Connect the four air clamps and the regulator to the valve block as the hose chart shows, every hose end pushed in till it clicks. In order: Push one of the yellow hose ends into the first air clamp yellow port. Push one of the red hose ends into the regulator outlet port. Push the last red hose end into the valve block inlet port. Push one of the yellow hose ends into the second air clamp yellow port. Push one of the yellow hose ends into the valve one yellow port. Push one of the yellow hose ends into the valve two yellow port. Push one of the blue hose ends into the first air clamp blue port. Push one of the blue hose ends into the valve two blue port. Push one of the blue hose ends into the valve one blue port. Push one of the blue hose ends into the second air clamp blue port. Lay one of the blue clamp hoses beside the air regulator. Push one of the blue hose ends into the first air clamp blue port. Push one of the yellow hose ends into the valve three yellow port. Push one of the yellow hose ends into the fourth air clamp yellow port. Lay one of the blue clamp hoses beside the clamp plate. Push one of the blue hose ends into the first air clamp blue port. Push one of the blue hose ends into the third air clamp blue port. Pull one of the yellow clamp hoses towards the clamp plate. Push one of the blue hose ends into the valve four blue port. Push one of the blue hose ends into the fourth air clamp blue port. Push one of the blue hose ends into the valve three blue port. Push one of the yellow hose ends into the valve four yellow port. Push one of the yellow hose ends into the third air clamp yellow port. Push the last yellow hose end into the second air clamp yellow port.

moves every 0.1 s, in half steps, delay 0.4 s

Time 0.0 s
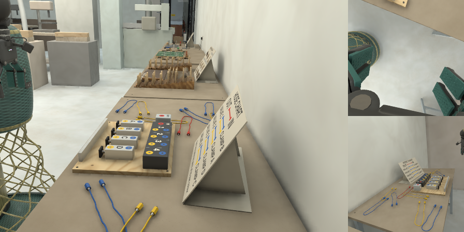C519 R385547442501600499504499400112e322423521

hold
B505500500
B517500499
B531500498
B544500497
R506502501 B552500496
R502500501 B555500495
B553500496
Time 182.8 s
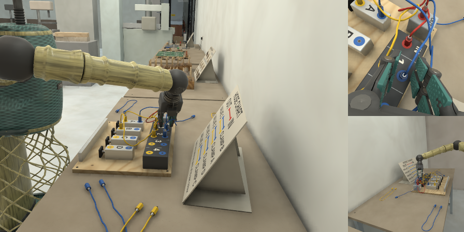C519 R497592518486581557597500524030e401522428

R526472561481570500500e500432526
R524480564483572501500e511422540
R524486564486572503500e520412555
R525490560487572506500e528400573
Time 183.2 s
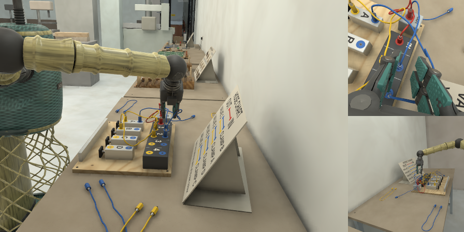C519 R500580514497583555600501505030e397515427

R524496557489572507500
R524496557491572506500
R525496555491572506500e538396622
R523498554492572509500e539406632
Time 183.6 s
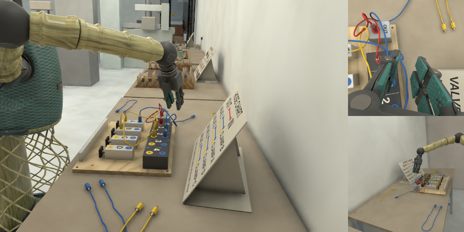C519 R506576527520589540589501454030e399499435

R522500553495574509500e538418638
R521500550496574510500
R519500549499572509500
R519500549499572509500e532462628
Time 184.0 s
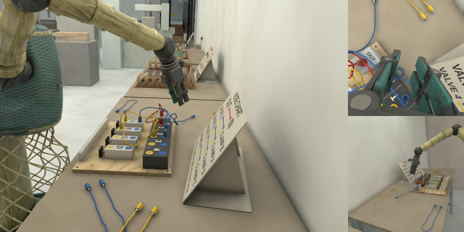C519 R511575539531593520553501415030e406477457

R516502550499572509500e533478619
R516502550501572510500
R515500549504572509500
R515500549505572508500e526502591
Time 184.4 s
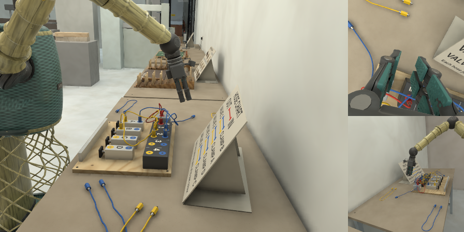C519 R516575551529596499494501400030e416460493

R512502549506572506500e525510581
R512502549506572506500e522512575
R511502551509572505500e521514569
R509502550509572505500e518514563
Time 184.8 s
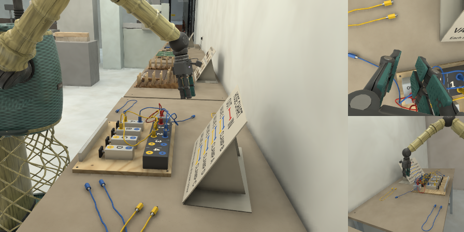C519 R520575560519597489449500414030e421459510

R508506552508572502500e516516562
R509512555509570501500e516516559
R508530559507570500500e517522560
R508546559507570500524
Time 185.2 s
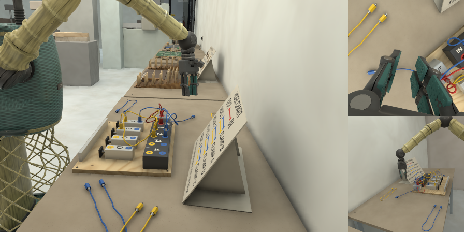C519 R522575571507599487412500453030e426461527

R508564556505560499500
R507576546503548499500
R505580541501540498500e526546549
R506576536501534498500
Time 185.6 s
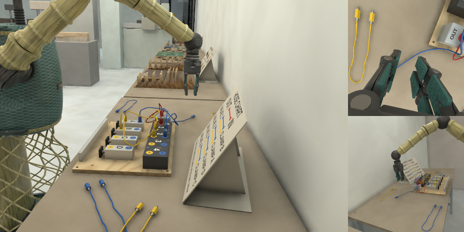C519 R524580585499600491401500512030e431467544

R505558526501524498500
R502536515501514498500
R500516507
hold
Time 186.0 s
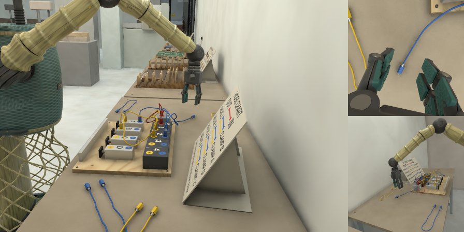C519 R526594594497600494410500543054e435474553

R500498500500500500500
hold
hold
R500510500500498500476
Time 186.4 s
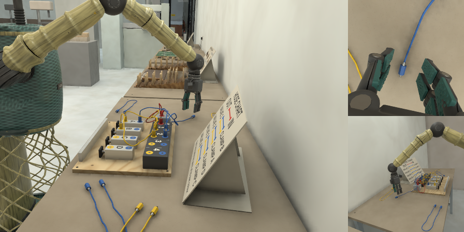C519 R527603598497600495416500554054e437480558

R498524499500496500500
R498536499500496500500
R499540497500496500500
R499534497e511518497
R500524500e508514498
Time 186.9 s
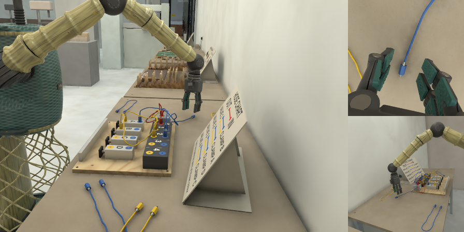C519 R527604598497600495416500554054e438480558

R500516500e504510500
R500510500e503506502
R500504500e502502501
hold
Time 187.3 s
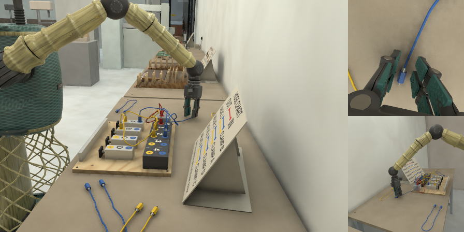C519 R527612597497600495414500552030e440485558

R499500502500500500477
hold
hold
hold
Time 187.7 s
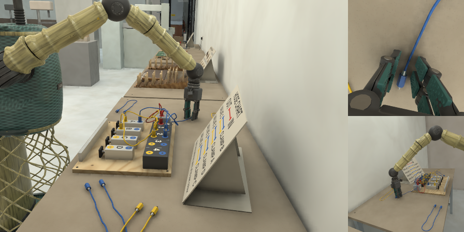C519 R527614597497600495414500552030e441485559

R500500500
hold
hold
hold
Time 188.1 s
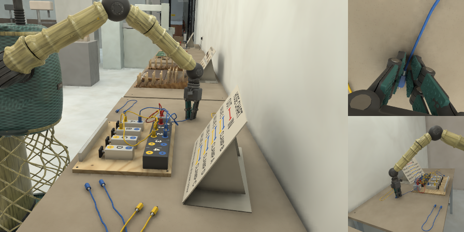C519 R527614598497600495414500552013e441485559

hold
R499502497
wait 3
R498486499498498499500
R497472498498490499500
R485464493500468500500
R472466488499446502500e487468459
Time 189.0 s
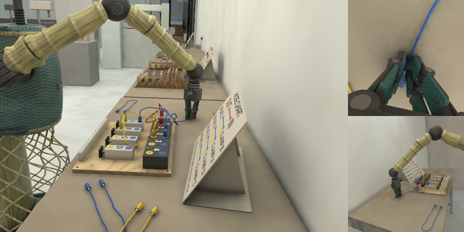C519 R527614597497600495414500552013e441485558

R468470483499434502500e487466452
R467476485497430501500e487468457
R470480488496428500500e486472461
R470484491495428501500e488478467
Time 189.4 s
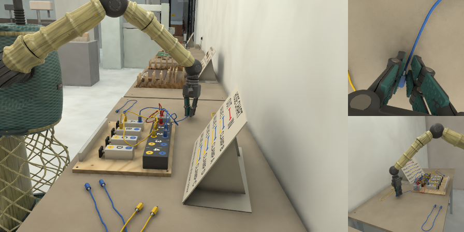C519 R524609596498600494407501537013e439482557

R472486492493428500500e488478469
R472488492492428498500e487478471
R472492497493430496500e485478474
R472492497493430496500e483478473
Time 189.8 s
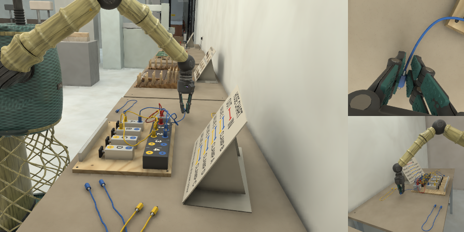C519 R518604593502600491401501484013e436474548

R473492498493430493500e483476471
R471496498494430491500e484478469
R469496500496428491500e482478463
R468496499496428491500e482480456
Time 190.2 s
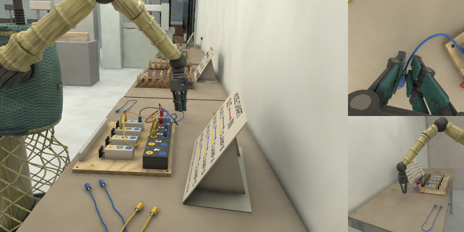C519 R512601592510599489423501436013e433469541

R469496497497430489500e484482450
R468496499499430490500e485486444
R466496498502430489500e489492434
R466498498502430489500e490500424
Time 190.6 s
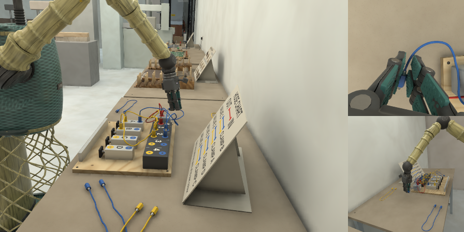C519 R504600591524597494474500403013e428463532

R464498497505428489500e494512410
R463498496506428490500e497526393
R464498494508430491500e505544374
R464498494510430492500e508568360
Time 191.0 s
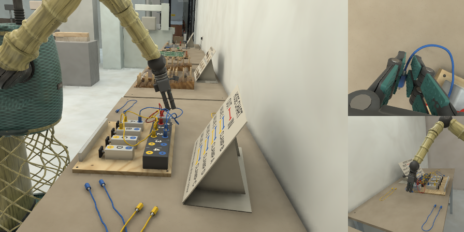C519 R498600591531595506520500402013e426461523

R465500492510430495500e509592351
R463500491510432495500e509612351
R463500491512432496500e507626361
R464502490511434497500e503630380
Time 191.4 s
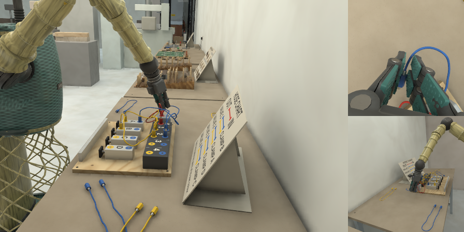C519 R490599590530592527567500426013e425466502

R462504489512434500500e502632398
R461506488513432501500e501626418
R453514485513434501500e499614436
R443524482512436503500e499600452
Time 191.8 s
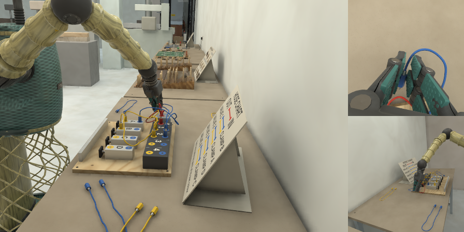C519 R482599589515588545595500468013e426487472

R445534476507452504500e497572467
R453540469502478504500
R474530463
R496510460
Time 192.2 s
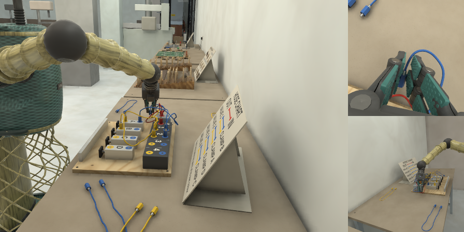C519 R473601585491584554599499517013e426512454

R509494463
R513486468
R512484470
R508488475
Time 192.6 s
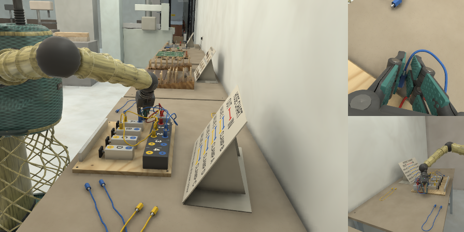C519 R465608578482582554595500532013e423523447

R504484486496500500500
R501472494e493488496
R500448488496506500500e481476489
R501426479497516501500e466466479
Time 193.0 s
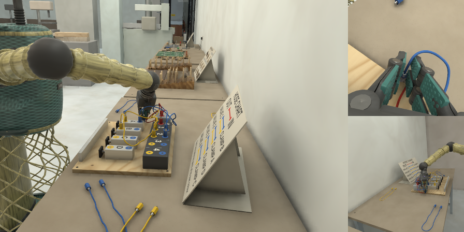C519 R467605573482582555595500532012e419523442

R501410475500522500500e452462471
R500402469500526500500e444460468
R499402464499528502500e440462468
R500404458499530502500e436466466
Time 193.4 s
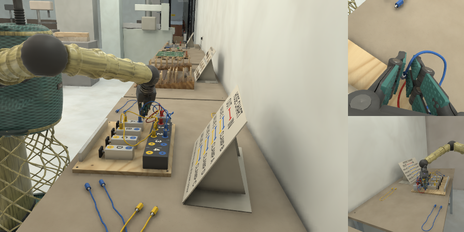C519 R467597570484583554596500529012e416521440

R502412447497536501500e430474462
R501422433497540501500
R499442417496544500500
R499462401491546499500
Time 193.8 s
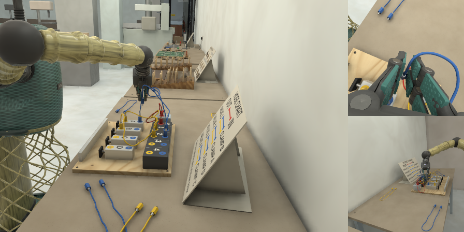C519 R467577563494582557600501509012e404513433

R499500410496544500500
R500532420497538501500
R501552437497528501500e453546469
R500560458497518501500
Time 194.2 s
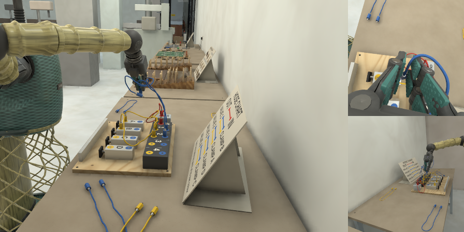C519 R468562547512582556598501478012e387510423

R501562475497512501500
R500562484500508500500
R498562487500506500500
R498560487500506500500
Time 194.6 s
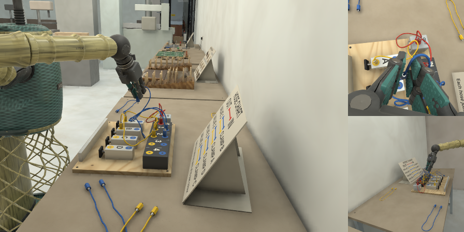C519 R468570531525582551589501455012e372518414

R501542491
R499518497
R499502502498500499500
hold
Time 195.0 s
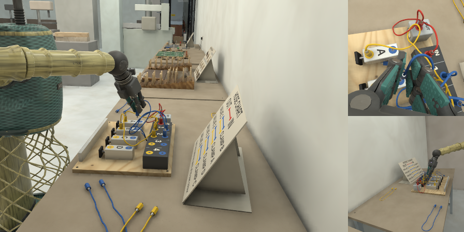C519 R468583527528583549586501449012e369524412

hold
R500508500
R499514497
R499510497
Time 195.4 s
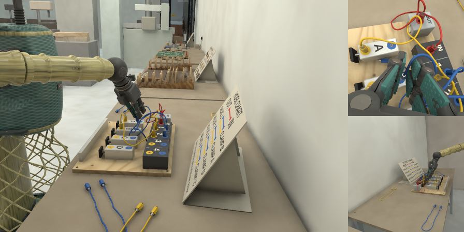C519 R468587526529583548586500448012e369525412

hold
R499500502
hold
hold
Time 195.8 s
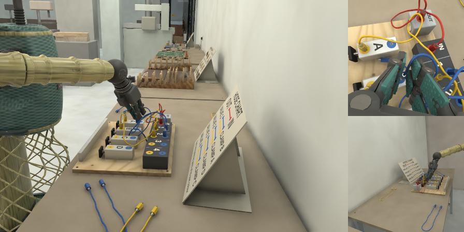C519 R468589526529583548586500448012e369526412

hold
hold
hold
hold
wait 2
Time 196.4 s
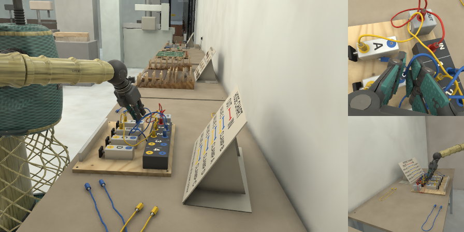C519 R467589526529583548586500448012e369526412

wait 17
R500500500
R495506497505502496500
R493512493511502493500
R493516493511500493500
R496516495
R498516499503500499500
R499514502
R499516502496500502500
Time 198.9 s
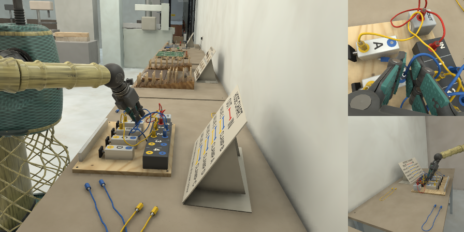C519 R467591525532579552585500448012e365529410

R500520504495500504500
R500526504494500506500
R499528502
R497520498505500499500
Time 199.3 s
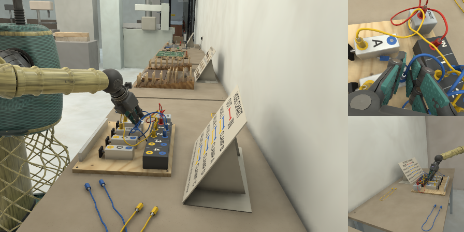C519 R466594524533578554585500448012e363532409

R494518494513500494500
R495512497508500498500
R497506501497500505500
R500502504493500507500
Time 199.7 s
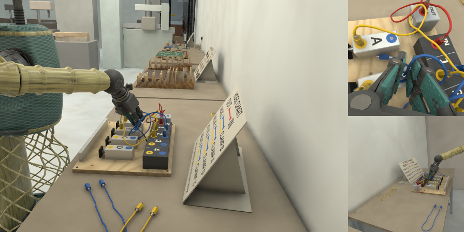C519 R467596524532579552585499448012e365530410

R498498503495500504500
hold
R497496501
hold
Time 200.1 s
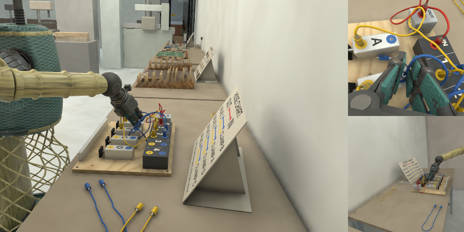C519 R467596524534577555585500448012e362534408

hold
R497496501499500502513
hold
hold
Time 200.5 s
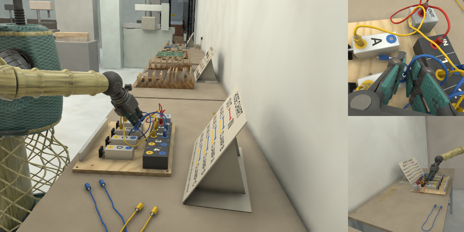C519 R467596524533577554585500448012e363532409

hold
R497496498499500502505
R493486489
R486466477497504501500
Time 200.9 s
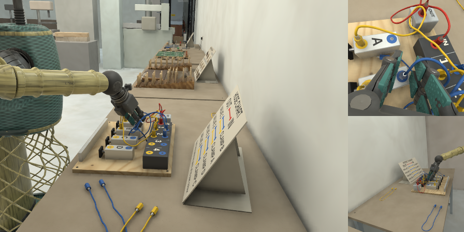C519 R466595524533578554585500448025e363532409

R479444466493510503500
R486430470487524511500e483496497
R503430488477542519500
R519436507473554525500
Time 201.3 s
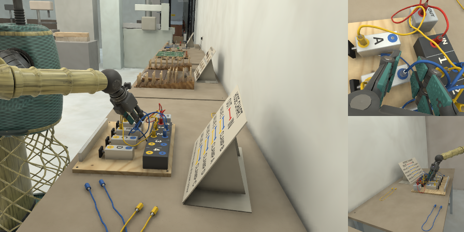C519 R465593522532578553585500448030e362533408

R526440518472558530500
R528446519475560534500
R527452517478562536500e594382576
R528466515485564536500
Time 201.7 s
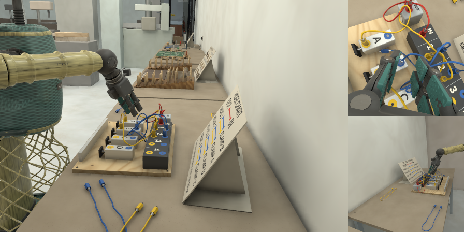C519 R464579517534587536571501430030e359531408

R531482519490566531500
R528494527496568526500
R517502534499568521500e553456556
R504518535501566514500e544474543
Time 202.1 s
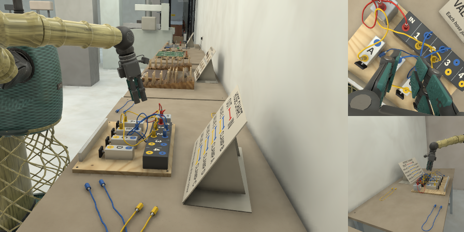C519 R469568520521598508533501406030e378505421

R500544535502556508500e537486535
R498554529501542505500e530496523
R497544520501526503500
R498526511500514500500
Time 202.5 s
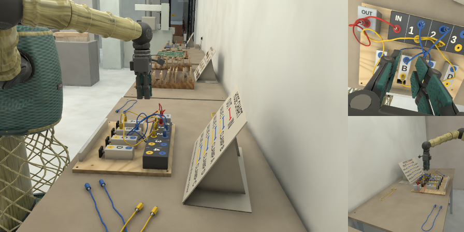C519 R474568526504600500483500401030e392490436

hold
hold
R499500502
hold
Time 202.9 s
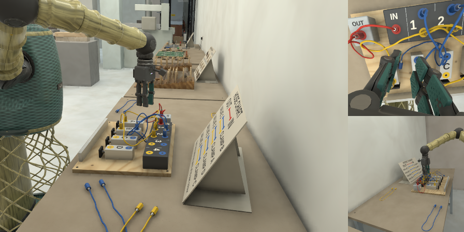C519 R474578531500600500456500410030e399489442

hold
R498506503499486495486
R496516507496472488500
R492528509494456480500e496512491
R491536511495448478500e494522482
